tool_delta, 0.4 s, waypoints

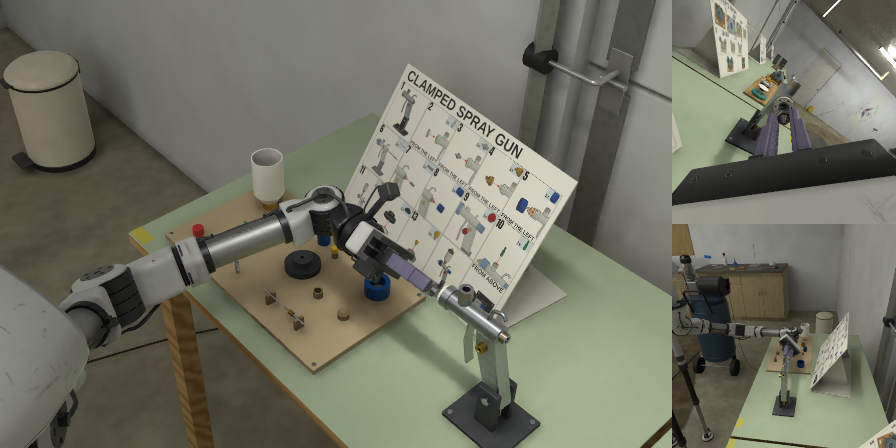R 126 866 874, 66 0 -76, -49 -76 -42, 16. Base. Camera 1030, 0 65 76, 100 1 0

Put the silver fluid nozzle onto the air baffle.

R505500508500500500494 B500500500
